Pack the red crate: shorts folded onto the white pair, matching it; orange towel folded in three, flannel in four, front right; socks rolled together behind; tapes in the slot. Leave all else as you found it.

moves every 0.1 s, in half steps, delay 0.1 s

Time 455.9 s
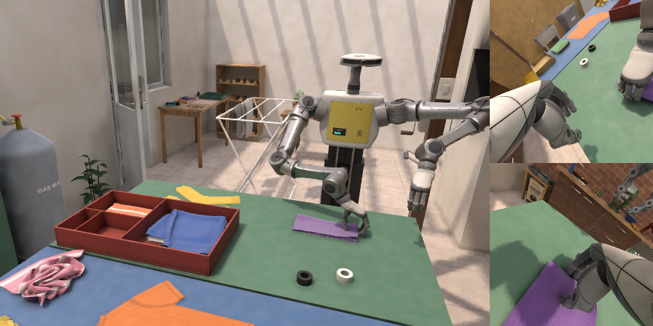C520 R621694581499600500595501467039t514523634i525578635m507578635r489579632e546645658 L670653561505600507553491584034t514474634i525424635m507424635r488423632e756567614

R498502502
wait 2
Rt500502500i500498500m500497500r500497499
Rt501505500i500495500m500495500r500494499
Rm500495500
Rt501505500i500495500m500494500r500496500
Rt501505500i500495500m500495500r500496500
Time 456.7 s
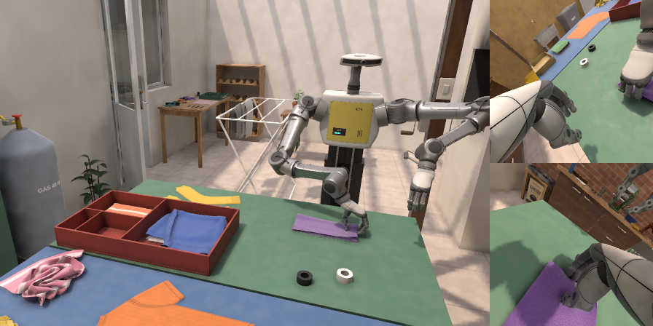C520 R621694581499600500595502467031t514525634i525573635m507572636r489573631e546644658 L670653561505600507553491584034t514474634i525424635m507424635r488423632e756567614

Rt501505500i500495500m500494500r500496500
Rt501506500i500495500m500494500r500496500
Rt501506500i500495500m500494500r500496500
Rt501507500i500495500m500494500r500496500
Rt500503500i500495500m500494500r500496500
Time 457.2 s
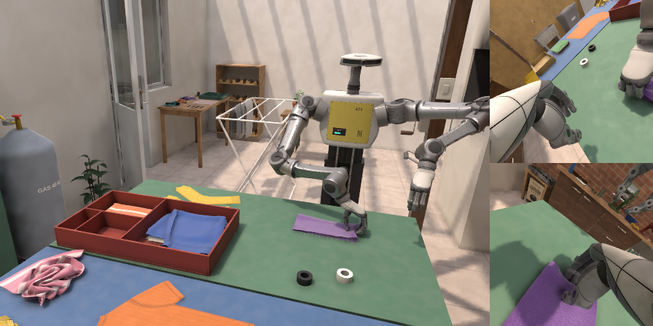C520 R621694581498600500595502467020t515529635i525565636m507564636r489566631e546644658 L670653561505600507553491584034t514474634i525424635m507424635r488423632e756567614

R501502504t500502499i500494500m499494499r500496500
Ri500494500m499494499r500496500
R498502502i500494499m500494499r500496500
Ri500493500m500495500r500496500
Ri500494500m500495500r500496500
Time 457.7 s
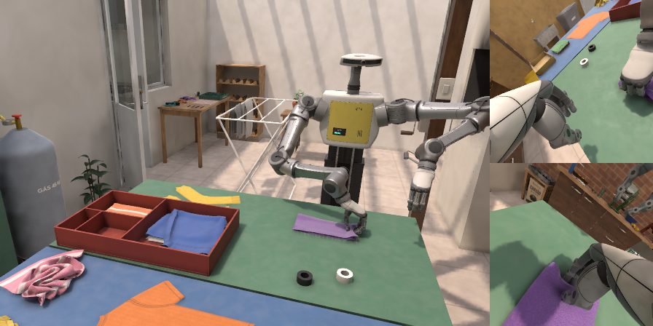C520 R621694581499600500595501468013t515528635i525558636m507555635r489560631e546644657 L670653561505600507553491584034t514474634i525424635m507424635r488423632e756567614

Ri500494499m500495500r500496500
Rt501512498i498494498m500497499r500494500
Rt503525493i497489495m499494496r500494500
Rt505537486i495484492m499491494
Rt505538485i495483491m499489494
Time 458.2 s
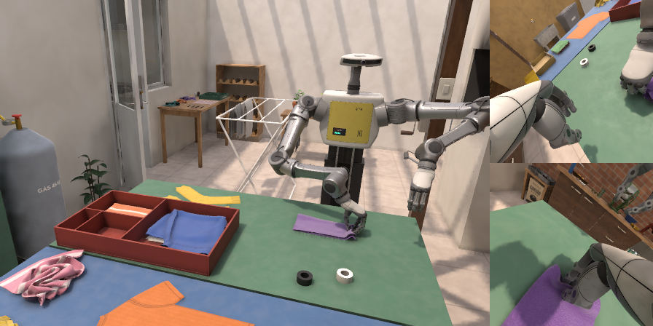C520 R621694581499600500595501468005t515531634i525551635m506553635r489553631e546644658 L670653561505600507553491584034t514474634i525424635m507424635r488423632e756567614

Rt504536485i495484492
R501502504t504536485i494484492
Rt504537486i494483492m499488494
Rt504537486i495482491m499487494
Rt505537485i494481491
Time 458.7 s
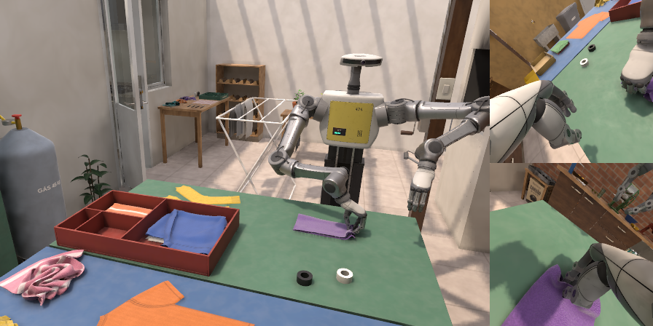C520 R621694581499600500595501468003t516533634i525551635m505553636r489552631e546644658 L670653561505600507553491584034t514474634i525424635m507424635r488423632e756567614

Rt505538484
Rt505538484
R498498502t505538484
Rt505538484
R497496503t505538484
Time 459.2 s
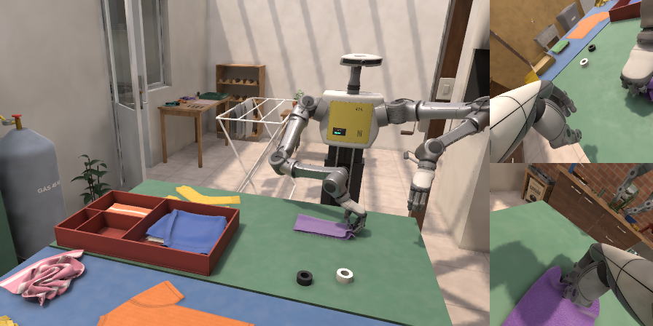C520 R621693581499600500595501467003t516533635i525550634m509554637r489552631e546644658 L670653561505600507553491584034t514474634i525424635m507424635r488423632e756567614

R493490506t505538484
R491482506t505538484
R489476506t505538484
R489470506500500498500t505538484
R489470506t505538484
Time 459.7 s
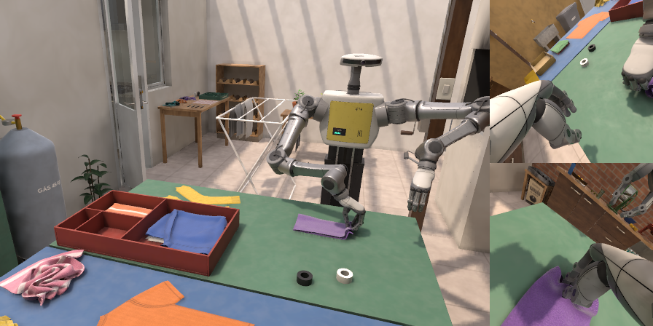C520 R619689582499600500594501467003t516533635i525550634m509554637r489552631e543643658 L670653561505600507553491584034t514474634i525424635m507424635r488423632e756567614

R491474504t505538484
R493480504t505538484
R495484503t505538484
R497490503t505538484
Rt505538484
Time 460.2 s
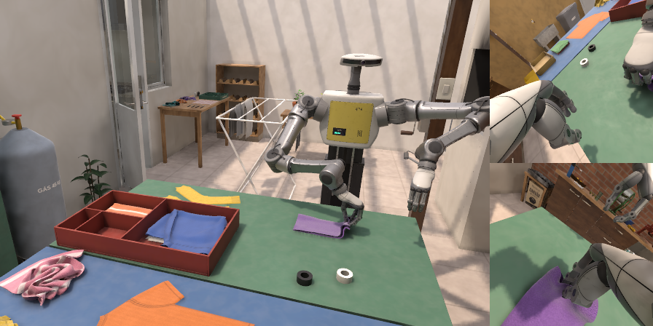C520 R617684582500600500594500467003t516533635i525550634m509554637r489552631e541641658 L670653561505600507553491584034t514474634i525424635m507424635r488423632e756567614

Rt505538484
Rt505538484
Rt505538484
R495494505499498496500t505538484
R491488506499498494500t505538484
R485482507498500492500t505538484
R479478509496500489500t505538484
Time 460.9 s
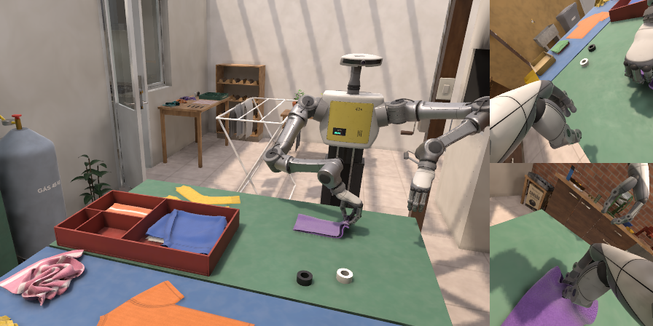C520 R616682583503600500595497468003t516533635i525550634m509554637r489552631e539641660 L670653561505600507553491584034t514474634i525424635m507424635r488423632e756567614

R472472512495500485500t505538484
R466470513494500481500t505538484
R464472514493498479500t505538484
R460476515493498479500t505538484
R459480517493500477500t505538484
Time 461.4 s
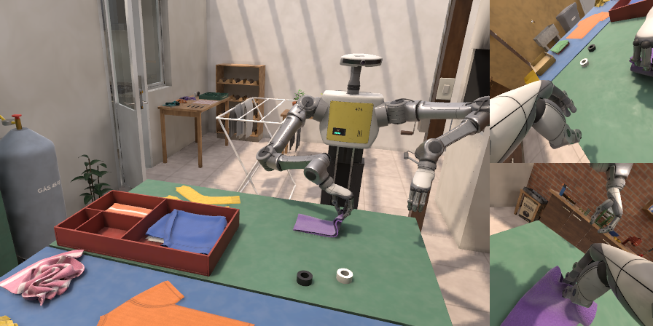C520 R608675585520598493593479469003t516533634i525550634m509555637r489552631e530643669 L670653561505600507553491584034t514474634i525424635m507424635r488423632e756567614

R459484517493500477500t505538484
R457488517493500477500t505538484
R455490518493500475500t505537484
R453492518491500475500t505537484
R453494518493500475500t505537484
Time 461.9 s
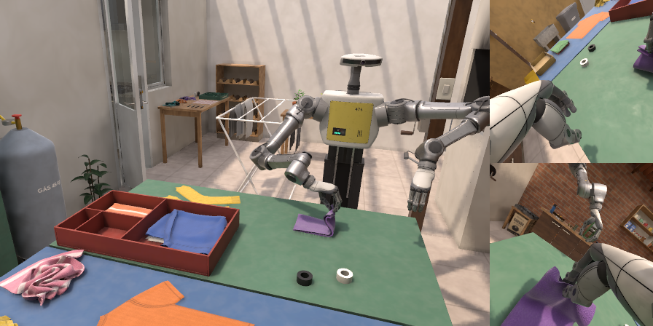C520 R597671589541590486585457471003t516534634i525551635m510555638r489552631e523647682 L670653561505600507553491584034t514474634i525424635m507424635r488423632e756567614

R455500518493500475500t505537484
R457506517493498475500t505537484
R456512515493498475500t505537484
R456516515493500477500t505536484
R459520517493500479500t504536485
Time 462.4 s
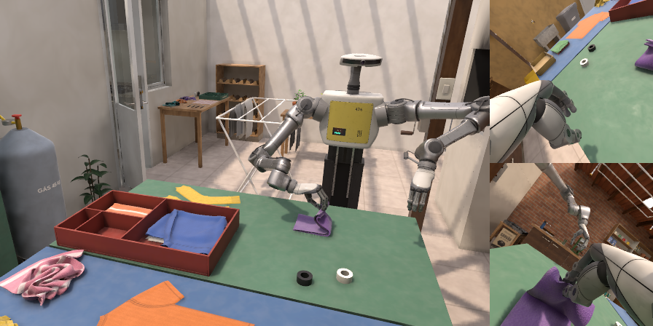C520 R586673593560578480573437475003t516535634i525552635m510556638r489552631e523654692 L670653561505600507553491584034t514474634i525424635m507424635r488423632e756567614

R459520517493500479500t504536485
R460522515494500481500t504536485
R464524514494498483500t504536485
R470524513495498485500t504536484
R473524510497500488500t504536484
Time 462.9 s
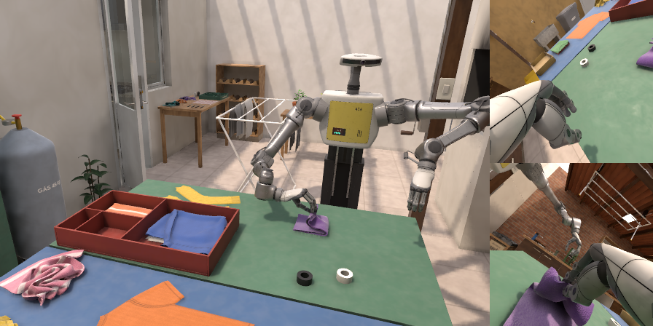C520 R576679596572565476561424479002t516536634i526552635m510556638r489552631e527659697 L670653561505600507553491584034t514474634i525424635m507424635r488423632e756567614

R481518508498500492500t504536484
R487512507499500494500t504536484
R493508506t504536484
Rt504536484
Rt504536484
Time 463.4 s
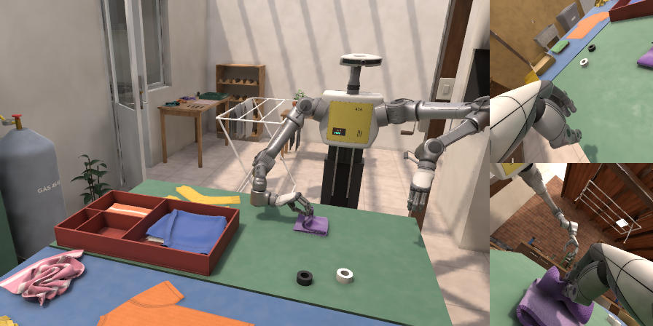C520 R573682597575561475558421480002t516536634i526552635m510556638r489552631e528660697 L670653561505600507553491584034t514474634i525424635m507424635r488423632e756567614

Rt504536484
Rt504536484
R497500503t504536484
R495502503500500502500t504536484
R493504504501500506500t504536484
R489506504502500508500t504536484
R485508507502500508500t504536484
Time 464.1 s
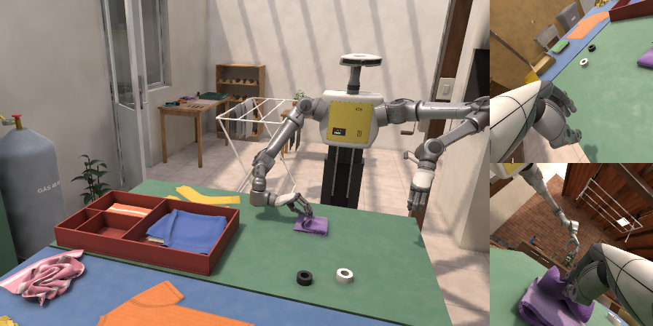C520 R571684598573564475560423479002t516536634i526552635m510556638r489552631e527659697 L670653561505600507553491584034t514474634i525424635m507424635r488423632e756567614

R483510508502500510500t504536484
R485510505503500512500t504536484
R487508505502500510500t504536484
R489506504502500508500t504536484
R493504504501500506500t504536484
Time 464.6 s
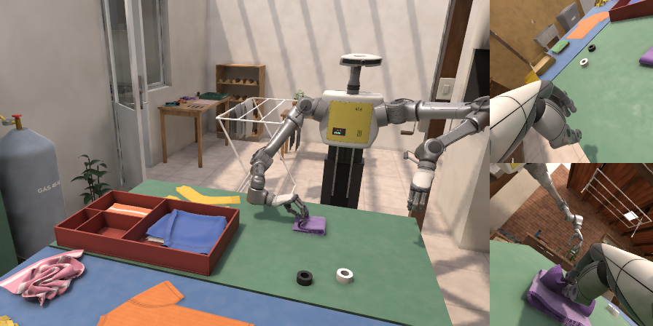C520 R567687599567570477566429477002t516535634i526552635m510556638r489552631e525658698 L670653561505600507553491584034t514474634i525424635m507424635r488423632e756567614

R497502503501500504500t504536484
R498500502t504536484
Rt504536484
Rt504536484
Rt504536484
Rt504532488i495485493m496488493r500501500
Rt502520494i498498499m497495495r500505500
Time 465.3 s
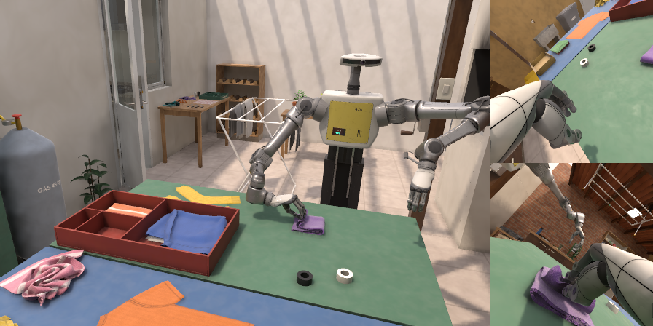C520 R566687599566572477568430477002t516535634i525552635m509556638r489552631e524657698 L670653561505600507553491584034t514474634i525424635m507424635r488423632e756567614

Rt501509499i500508501m498503497r500508500
Rt501505500i500507500m498504498r500508500e495494495
R500496502t501505500i499505499m498502498
Rt501505499i499501498m498499498r500501500
Rt500501499i499503499m499502499r500503500
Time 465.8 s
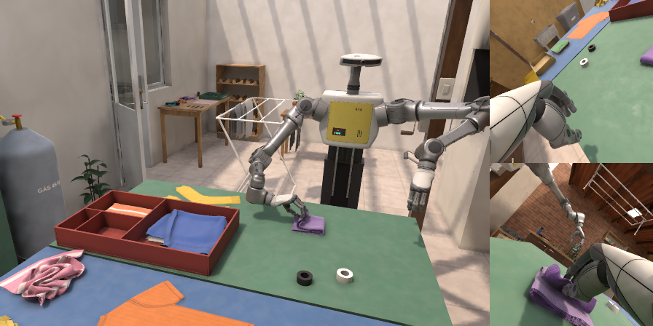C520 R566687599566572477568431477006t517540635i525562635m506561635r489561631e523656698 L670653561505600507553491584034t514474634i525424635m507424635r488423632e756567614

Rt500502499i500501499m500501499r500501500
R500496502t500498499i500503499m500504499r500504500
R500494502m501502500r500502500
Rt499494499i500505500m501504501r500505500
R501496504t499496500i500502501
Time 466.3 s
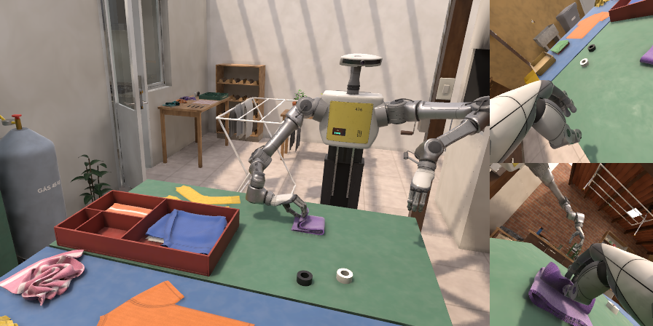C520 R566687599566572477568431477013t516537634i525567634m506565635r489565631e523656698 L670653561505600507553491584034t514474634i525424635m507424635r488423632e756567614

R501496504t499494500i500503501m500505500r500506500
R500496502t499495501i500503501m500505500r500506500
Rr500504500
Ri500502500
Rt500499500
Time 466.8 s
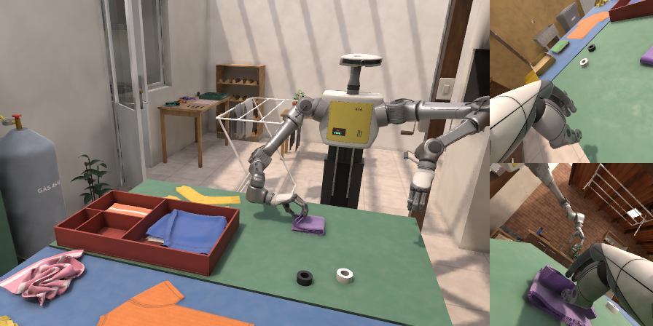C520 R566686599566572477568431477025t515530635i525571635m507571635r489572631e523656698 L670653561505600507553491584034t514474634i525424635m507424635r488423632e756567614

hold
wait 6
R497498505
R491498506
R485496507
R481496508502500502500t500499500i500501500m500501500r500501500
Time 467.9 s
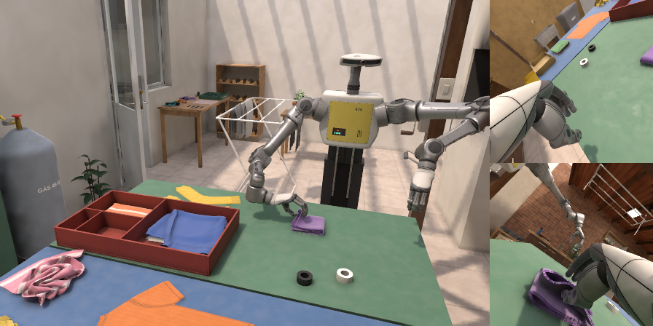C520 R565686600566572477568431477026t515529634i525572635m507571635r489572631e522656699 L670653561505600507553491584034t514474634i525424635m507424635r488423632e756567614

R475494509503500503500
R472492510501500504500t500499500i500502500m500502500r500502500
R470492511501500506500t500499500
R470490513504500509500t500499500
R472486510505500515500t500497500i500502500m500502500r500502500
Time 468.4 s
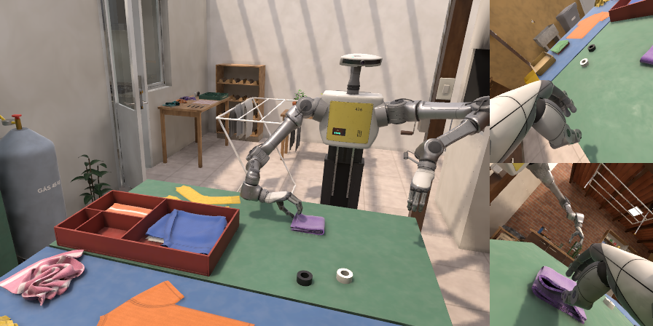C520 R558685602563575479571434476029t515528634i525574635m507573635r489574631e518653701 L670653561505600507553491584034t514474634i525424635m507424635r488423632e756567614

R473484510506500519500t500498500i500501500m500501500r500501500
R485482507507500521500t499497500i500503500m500504500r500503500
R497480505509500523500t500499500i500501500m500501500r500501500
R502476502509500525500t499496500i500504500m500504500r500504500
R504474501507500525500t500499500i500501500m500501500r500501500
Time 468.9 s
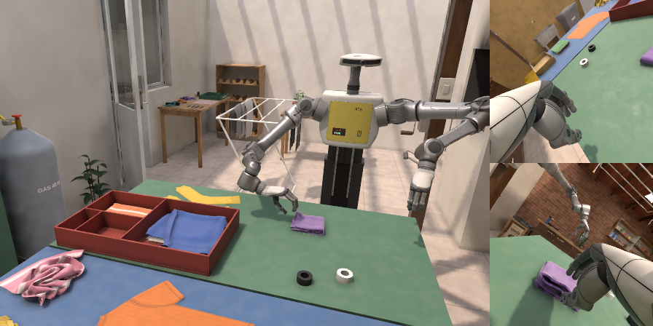C520 R553681603547587484582450471035t514525634i525576635m507577635r489577631e512646702 L670653561505600507553491584034t514474634i525424635m507424635r488423632e756567614

R504472501508500527500t499496500i500504500m500504500r500504500
R504472501510500527500t500499500i500501500m500501500r500501500e478458482
R506474499510500527500t499496500i500504500m500504500r500504500
R504478499507500523500t500499500i500501500m500501500r500501500
R502480502506500517500t499496500i500504500m500504500r500504500
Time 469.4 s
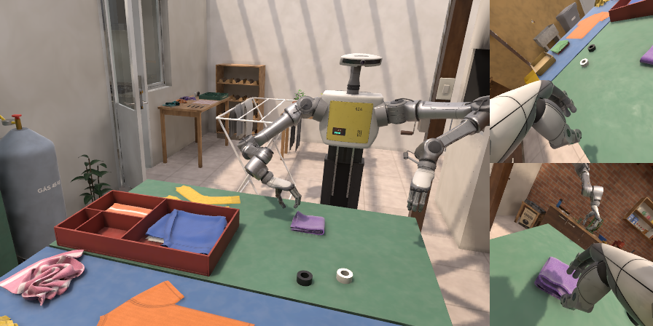C520 R553675603525597492591474468044t514521634i525581635m507581635r489581631e506636698 L670653561505600507553491584034t514474634i525424635m507424635r488423632e756567614

R503484503505500513500
R502492502502500508500i500502500r500502500
hold
R500498502
hold
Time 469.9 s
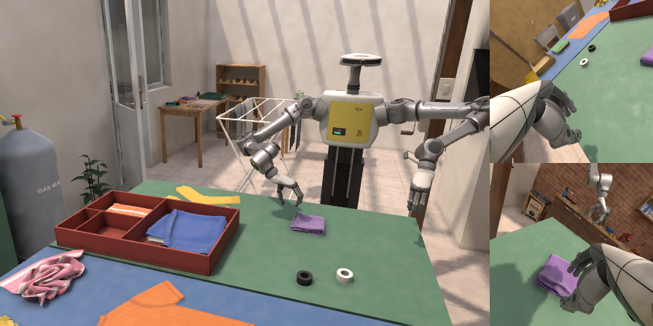C520 R553673603517598494593483468050t513518634i525584635m507584635r489584631e506634697 L670653561505600507553491584034t514474634i525424635m507424635r488423632e756567614

Ri500501500r500501500
R506502501500498500500
R514504497500496502500t500499500m500501500
R521508493501496504500t500498500i500502500m500502500r500502500
R525514491501496504500i500501500m500501500r500501500
R527520490500494502500t500497500i500503500m500502500r500503500
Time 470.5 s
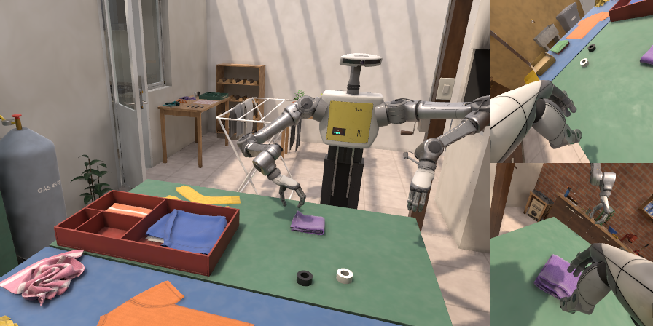C520 R557675602515599496594485470053t513516634i525585635m507586635r489586631e507635693 L670653561505600507553491584034t514474634i525424635m507424635r488423632e756567614

R528522490500494502500t500499500i500501500m500501500r500501500
R525526493500496502500t500498500i500502500m500502500r500502500
R518530496500498502500
R512532499
R510534500
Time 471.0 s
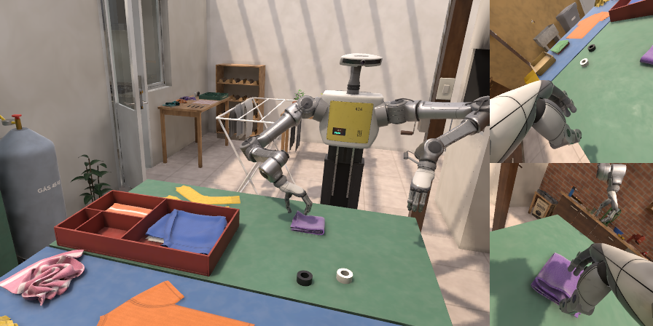C520 R562683600514599497595486473057t513514634i525588635m507588635r489588631e512639690 L670653561505600507553491584034t514474634i525424635m507424635r488423632e756567614

R506534501
R504528501
R502522502
R500516502
R500508502
